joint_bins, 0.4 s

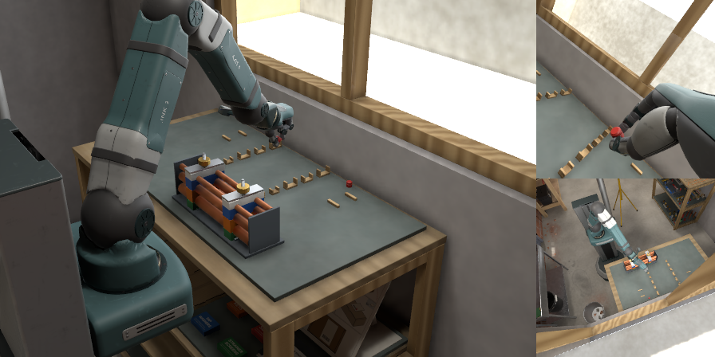R joints -26 27 115 -19 13, 599 293 192, 26 28 -93, 91 25 33, 3, tips 16 34 125, 15 60 126, 7 44 67. Torso joints 611. Base. Camera -257 -861 853, 51 72 -47, 81 -58 -1

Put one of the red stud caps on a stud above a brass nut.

112 116 156 111 194 0 128 128 128 128 128 128 128 128 128 128 128 128 128
